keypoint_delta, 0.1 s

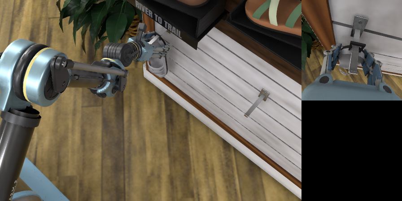R 1 1181 814, 53 62 59, 74 1 -67, 71. Camera 1699, -2 90 44, 100 2 0

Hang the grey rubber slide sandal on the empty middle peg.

R487499485502501497496500503
